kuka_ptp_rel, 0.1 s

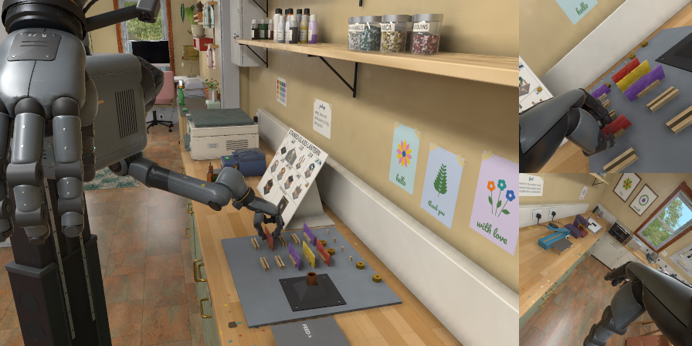R joints 62 114 -44 97 -100 91 -117, 479 -500 530, -1 0 -100, 50 -87 -1, 96, tips 17 -13 122, 29 106 123, 6 107 125, -18 107 121. L joints -33 14 -8 115 -20 -49 49, 378 370 46, 7 4 -100, -85 -53 -9, 18, tips 16 -30 123, 25 -64 124, 6 -64 124, -13 -40 66. Torso joints 848. Base. Camera 740 -762 660, -31 89 -32, 94 33 0

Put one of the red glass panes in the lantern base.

L: GRIP(10.0)
